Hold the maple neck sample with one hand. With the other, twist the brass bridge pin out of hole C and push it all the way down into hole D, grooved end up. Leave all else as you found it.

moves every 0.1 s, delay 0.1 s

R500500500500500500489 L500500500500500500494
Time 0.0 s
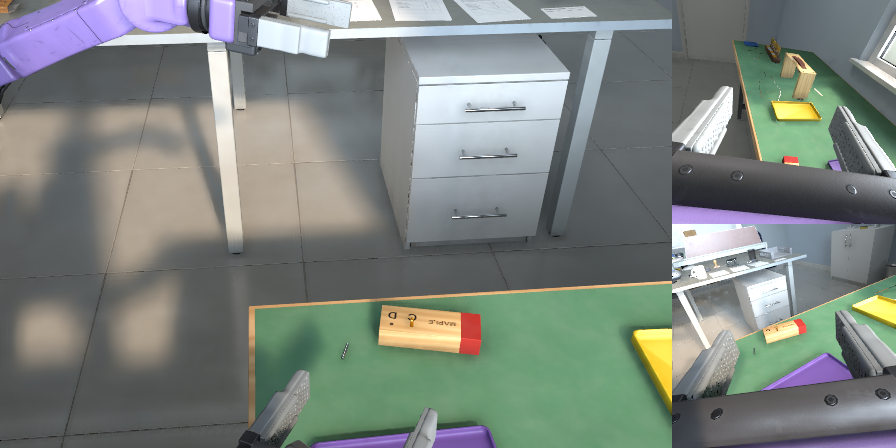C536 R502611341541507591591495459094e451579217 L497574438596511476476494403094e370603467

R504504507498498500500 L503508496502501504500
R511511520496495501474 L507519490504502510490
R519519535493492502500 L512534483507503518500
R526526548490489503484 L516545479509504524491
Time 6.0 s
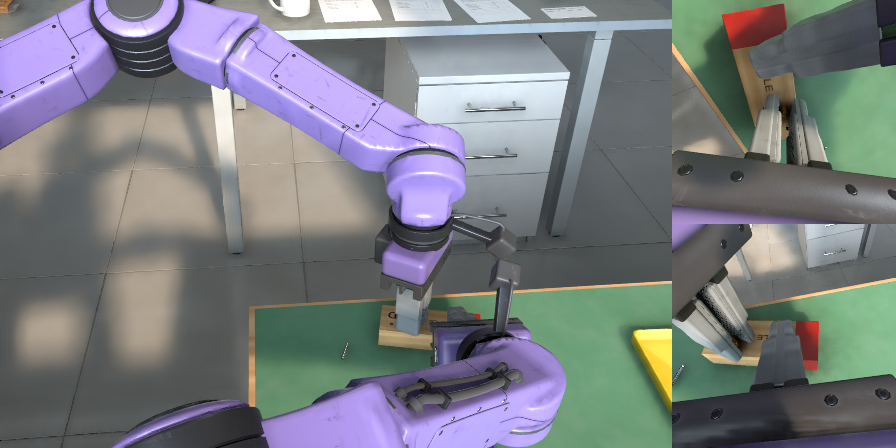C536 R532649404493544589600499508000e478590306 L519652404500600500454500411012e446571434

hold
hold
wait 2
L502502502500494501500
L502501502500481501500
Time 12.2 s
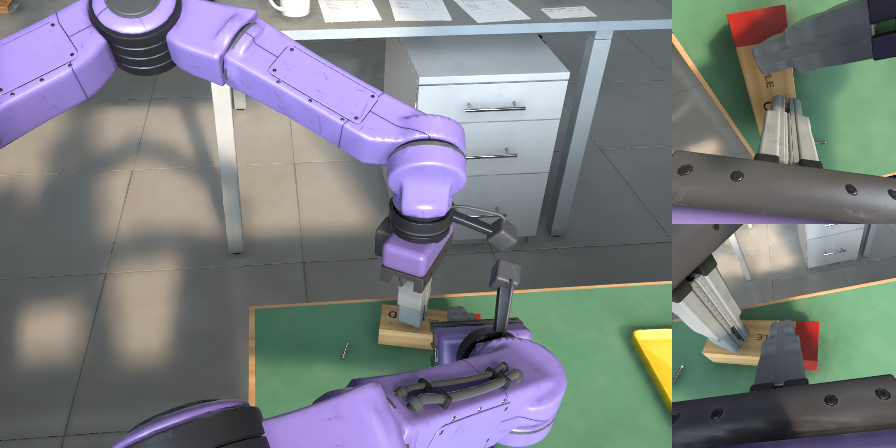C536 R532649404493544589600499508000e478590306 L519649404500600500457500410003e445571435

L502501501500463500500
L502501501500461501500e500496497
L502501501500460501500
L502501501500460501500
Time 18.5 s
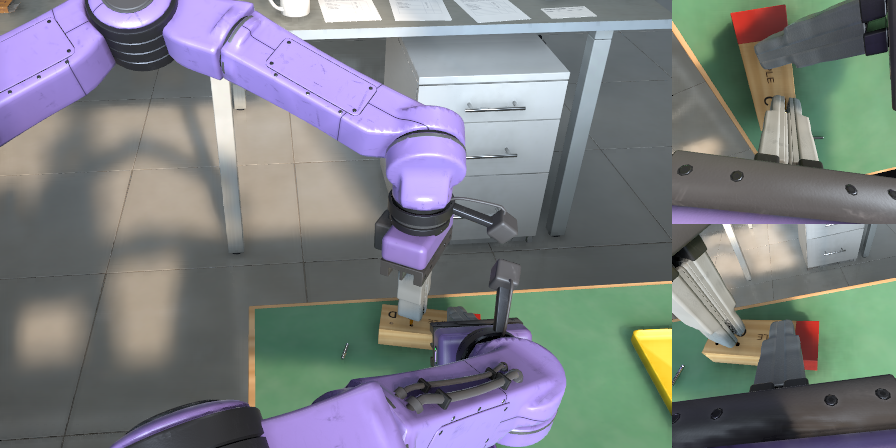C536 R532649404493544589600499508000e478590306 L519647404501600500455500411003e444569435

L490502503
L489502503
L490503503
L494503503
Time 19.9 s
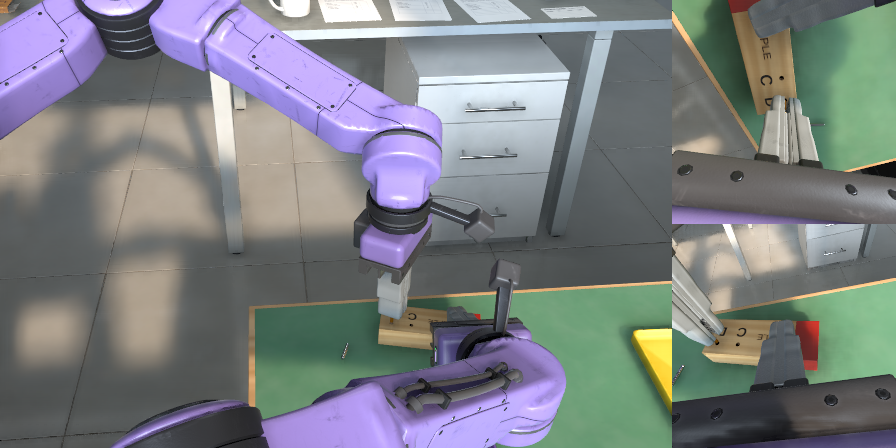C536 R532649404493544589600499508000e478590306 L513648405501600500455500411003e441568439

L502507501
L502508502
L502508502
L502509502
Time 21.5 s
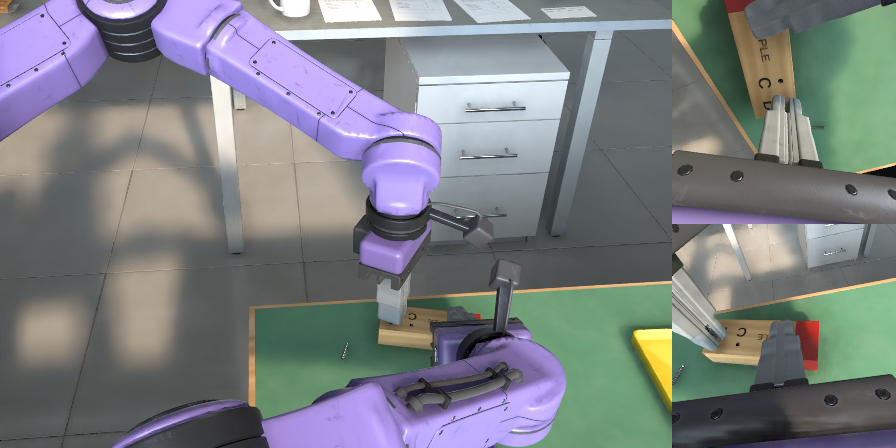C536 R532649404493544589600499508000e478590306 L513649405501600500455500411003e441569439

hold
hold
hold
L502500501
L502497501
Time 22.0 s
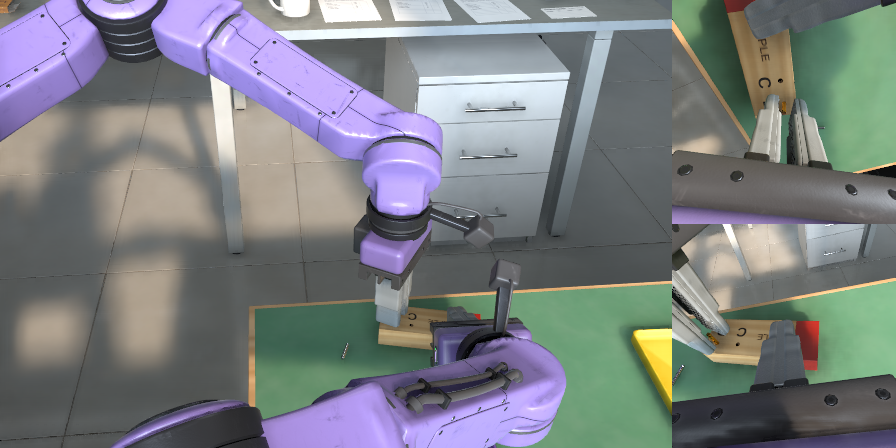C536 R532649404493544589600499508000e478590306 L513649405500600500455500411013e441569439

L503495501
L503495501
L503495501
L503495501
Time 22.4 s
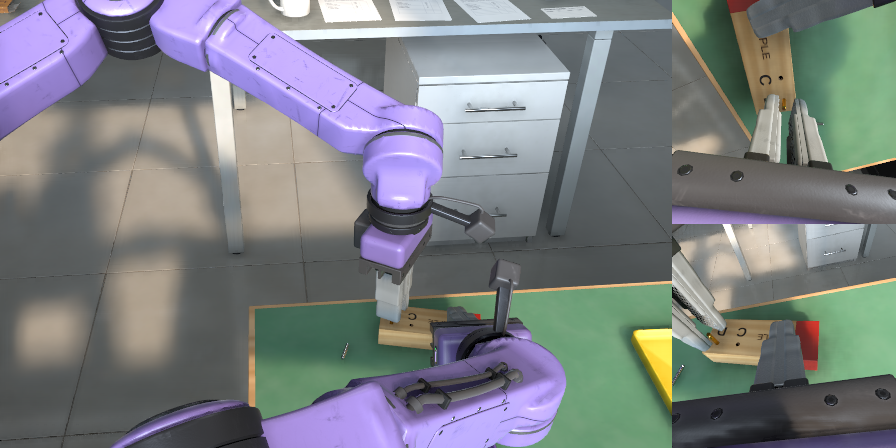C536 R532649404493544589600499508000e478590306 L513647405500600500455500411013e441568439

L502496501
hold
hold
L502502502500500500487
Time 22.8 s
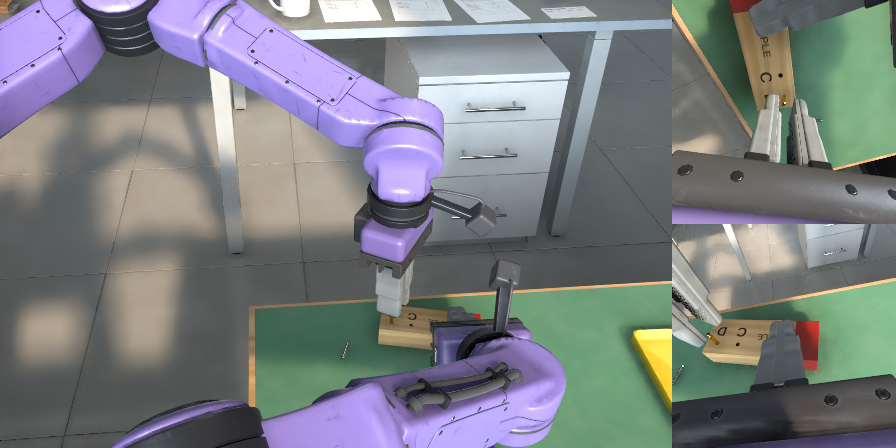C536 R532649404493544589600499508000e478590306 L513645405500600500455500411013e441567439

hold
hold
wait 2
L503505501
L503508501
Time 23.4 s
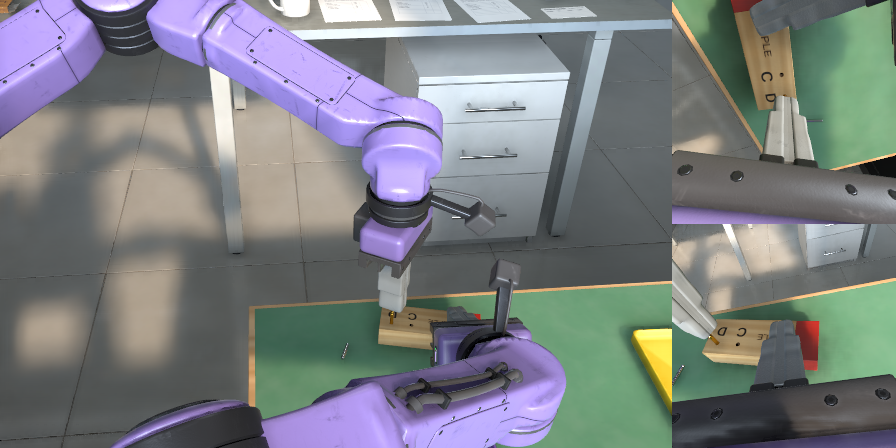C536 R532649404493544589600499508000e478590306 L513645405501600500455500411000e440567439

L503511501
L502511501
L502511501
L502511501
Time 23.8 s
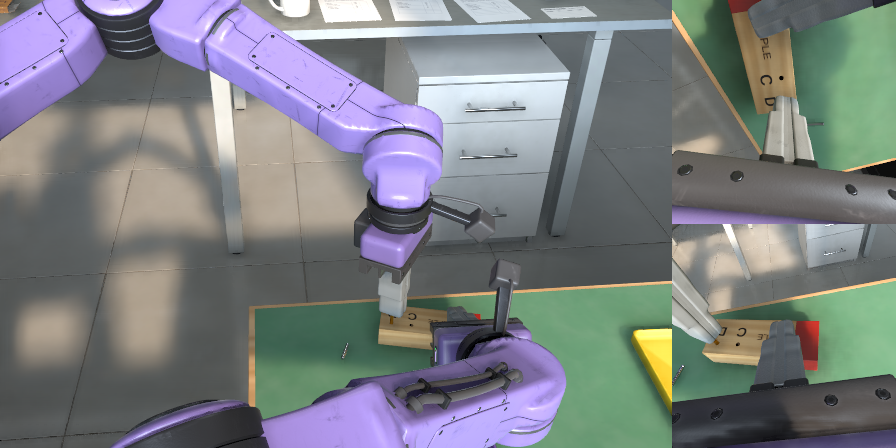C536 R532649404493544589600499508000e478590306 L513647405501600500455500411000e441568439

L502514501
L502515502
R500516501 L502516501
L502517501
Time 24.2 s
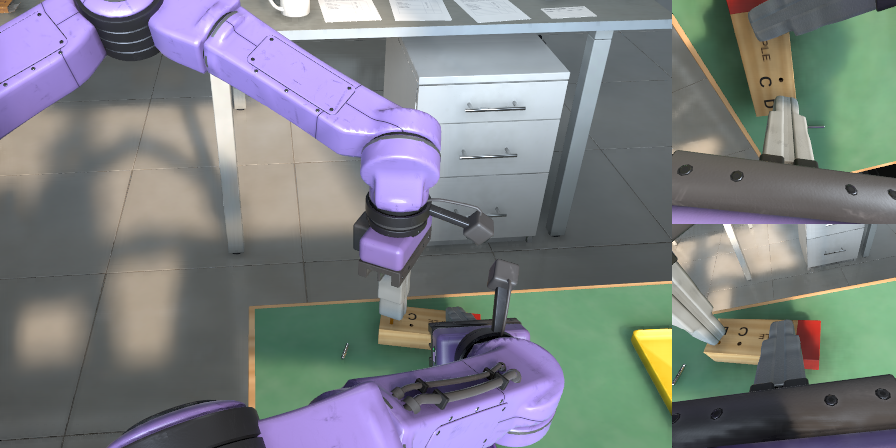C536 R531649404493545589600499508000e478590306 L513648405501600500455501411000e441569439

hold
hold
L502514502
R500517501
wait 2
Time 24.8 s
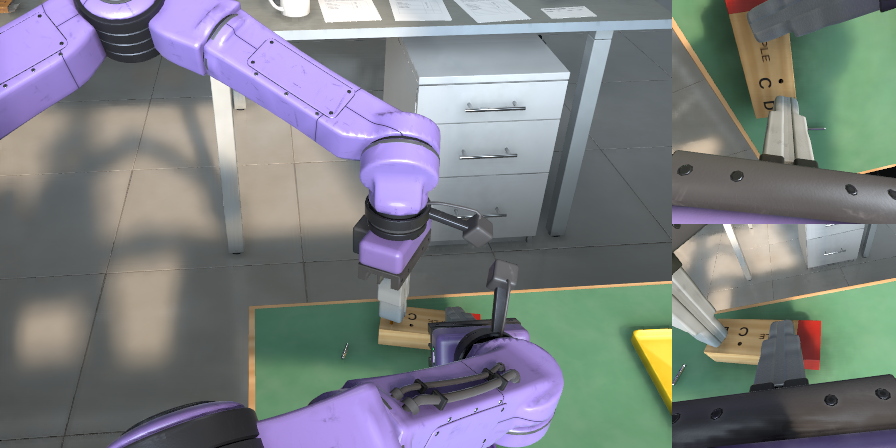C536 R531649404494544589600499508000e478590306 L513649405502600500455501411000e441569439

R501515501 L502509501
R501513501 L502501501500500500510
R501508500498500501500 L500490502500499499507
R499502500499500500513 L495478502499498496508
R498493492 L491472502497496491500
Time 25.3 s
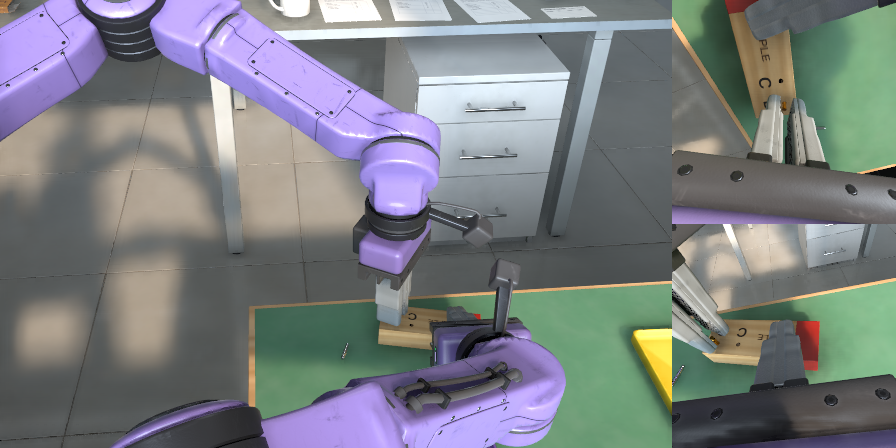C536 R532649404493544590600499508000e478589305 L513647405502600501455502411004e439567441

R499483481497500499528 L486479501495494486510
R503473465495500499500 L485488502494492482500
R504470453493500500519 L484491501494491480510
R504472448492499500500 L485492500494491479500
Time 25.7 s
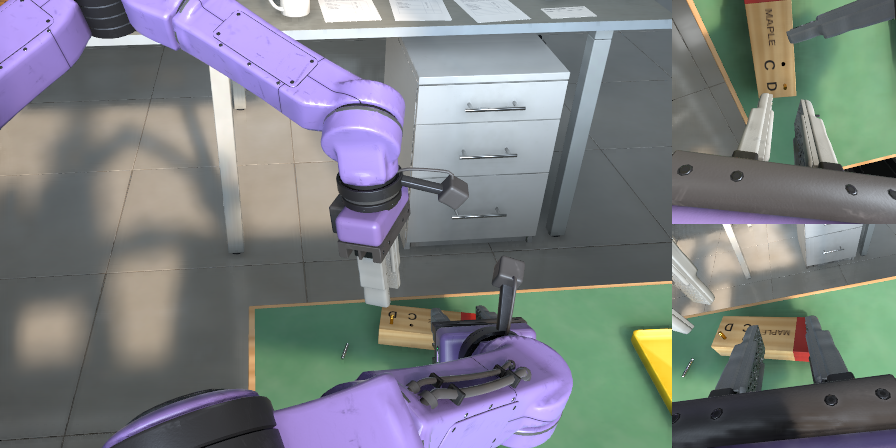C536 R532643397494547588600499507056e479577297 L509640406519598496462504407034e427565451

R503476452493499501500 L485492500494491479510
R502484465494499500500 L485492501493491480500
R501492481 L485492502493491480510
L485492502493491480500
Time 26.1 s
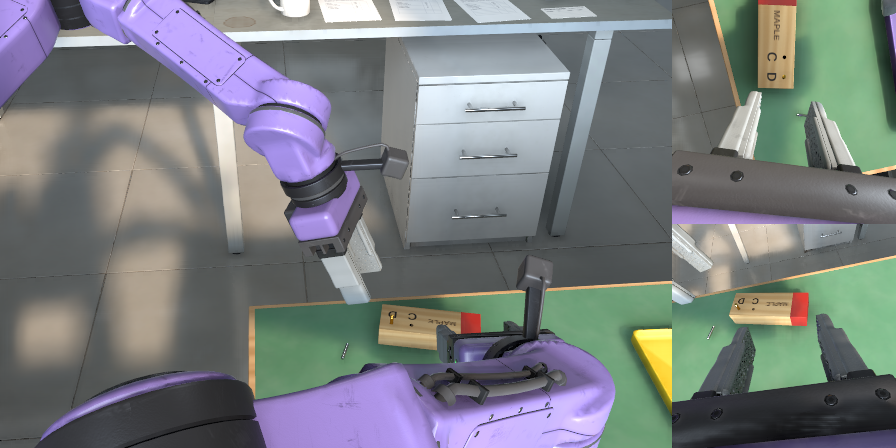C536 R533635382494554584600500508060e477566290 L504637406544590492474504404054e413568461

L485492502493491480506
L486492501494492481500
R500500500 L487492501495493483500
L491494500497495488500
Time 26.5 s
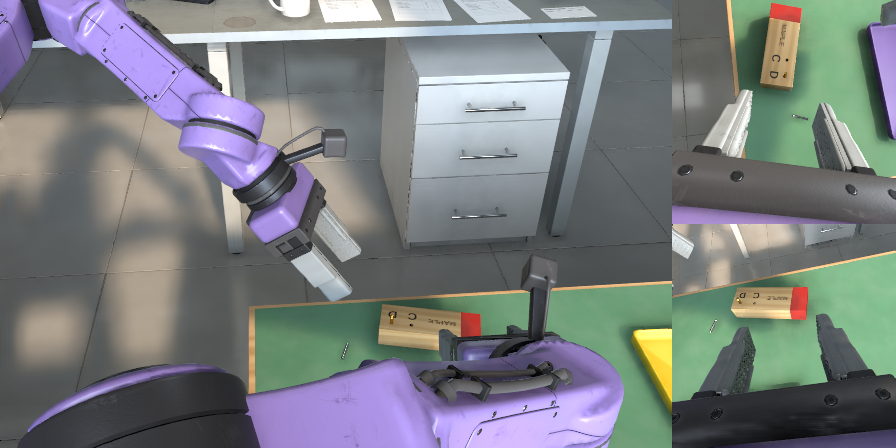C536 R533635381493555584600500508060e477566290 L498634407564576491485501401060e400576467

L495497500498497494500
hold
hold
hold
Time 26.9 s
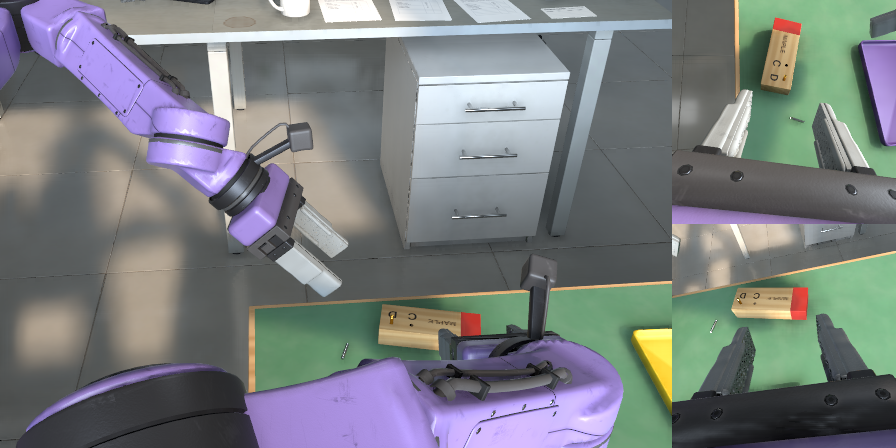C536 R533635381493555584600500508060e477566290 L497633407570571492488500401060e398578468

hold
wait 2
L498499500
L497499499
hold
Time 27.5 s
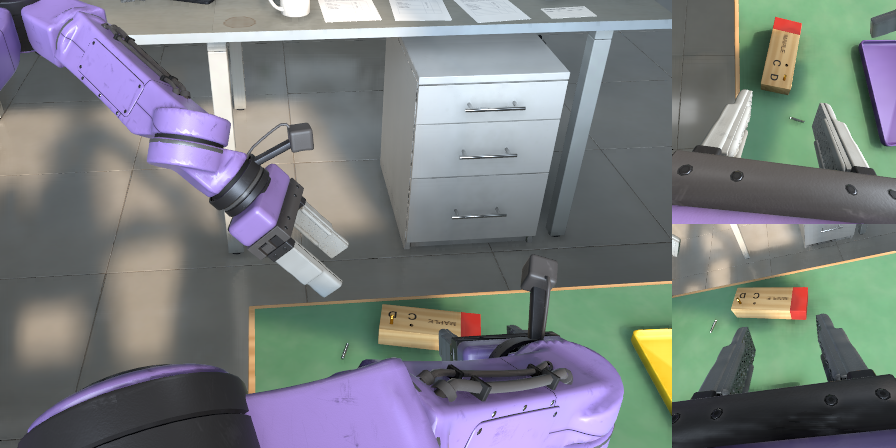C536 R533635381493555584600500508060e477566290 L496633407570571492488500401060e397578468

hold
hold
hold
L500500500
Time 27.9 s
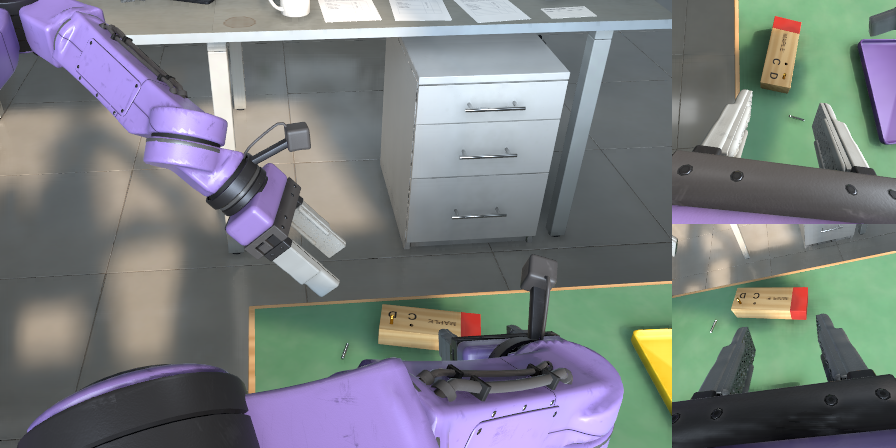C536 R533635381493555584600500508060e477566290 L496633407570571492488500401060e397578468

hold
hold
hold
hold
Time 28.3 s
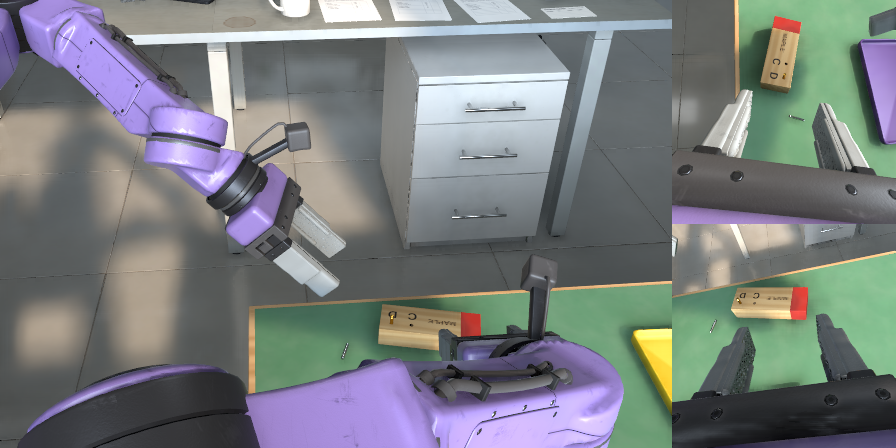C536 R533635381493555584600500508060e477566290 L496633407570571492488500401060e397578468

hold
hold
hold
hold
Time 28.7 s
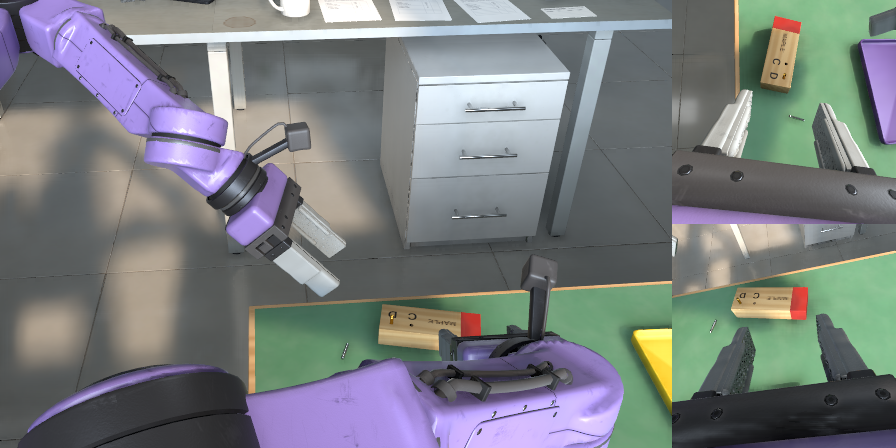C536 R533635381493555584600500508060e477566290 L496633407570571492488500401060e397578468

done
